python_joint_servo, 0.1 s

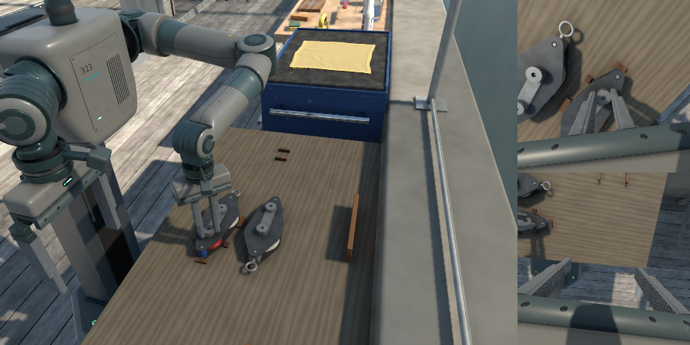R joints -2 116 7 123 -66 80 -147, 409 -470 262, 0 0 -100, 0 -100 0, 128. L joints 89 -7 -99 93 -92 81 -124, 467 -180 49, 0 0 -100, -70 -72 0, 28. Torso joints 714. Base. Camera 834 -784 739, -28 75 -60, 95 32 -4
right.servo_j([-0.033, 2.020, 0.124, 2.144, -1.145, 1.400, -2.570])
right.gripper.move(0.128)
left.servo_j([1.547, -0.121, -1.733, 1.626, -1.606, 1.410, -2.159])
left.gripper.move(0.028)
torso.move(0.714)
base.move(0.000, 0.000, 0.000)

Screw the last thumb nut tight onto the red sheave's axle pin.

left.servo_j([1.549, -0.122, -1.734, 1.624, -1.603, 1.409, -2.356])
left.gripper.move(0.000)
